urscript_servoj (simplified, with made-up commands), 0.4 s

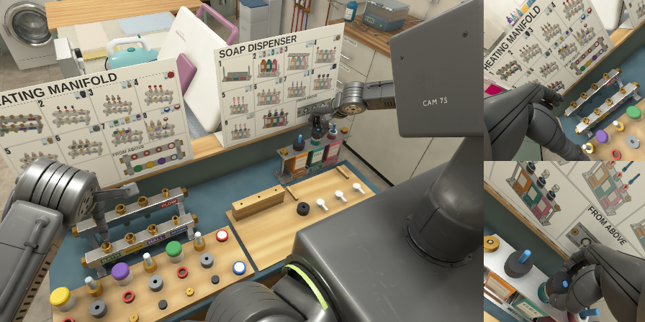R joints 103 59 -123 97 62 -40 55, 583 -315 167, 0 1 -100, 100 0 0, 32, tips 12 17 104, 17 61 106, 3 62 105, -10 55 102, -23 56 92. L joints 137 96 -117 134 77 -79 39, 401 347 332, 0 0 -100, -100 0 0, 81, tips 13 10 103, 18 -89 104, 3 -90 105, -11 -90 102, -24 -88 86. Torso joints 830. Base. Camera -13 275 794, 64 -33 -69, -46 -89 1
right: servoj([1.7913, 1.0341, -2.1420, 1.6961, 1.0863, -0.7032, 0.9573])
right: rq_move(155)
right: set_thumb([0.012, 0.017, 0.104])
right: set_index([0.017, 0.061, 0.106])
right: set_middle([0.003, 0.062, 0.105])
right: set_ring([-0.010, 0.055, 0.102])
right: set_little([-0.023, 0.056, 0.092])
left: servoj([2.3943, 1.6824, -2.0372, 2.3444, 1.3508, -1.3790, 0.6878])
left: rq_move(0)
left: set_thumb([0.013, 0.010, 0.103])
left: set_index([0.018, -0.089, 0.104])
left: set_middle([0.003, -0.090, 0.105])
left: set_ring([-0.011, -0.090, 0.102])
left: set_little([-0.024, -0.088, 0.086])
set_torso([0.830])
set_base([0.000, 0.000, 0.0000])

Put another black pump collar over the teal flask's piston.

right: servoj([1.7633, 1.0187, -2.1635, 1.6806, 1.0438, -0.6664, 0.9991])
right: rq_move(202)
right: set_thumb([0.013, 0.031, 0.101])
right: set_index([0.017, 0.051, 0.104])
right: set_middle([0.003, 0.056, 0.104])
right: set_ring([-0.010, 0.056, 0.102])
right: set_little([-0.023, 0.057, 0.091])
set_base([0.000, 0.000, -0.0001])
